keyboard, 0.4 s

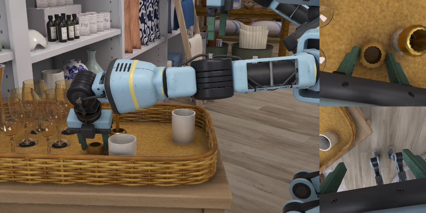R 191 173 1270, 0 100 0, 43 0 90, 110. L -175 446 974, 3 91 42, 100 0 -6, 53. Camera 483, 0 32 95, 100 -1 0

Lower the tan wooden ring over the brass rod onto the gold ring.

L> f1 x10
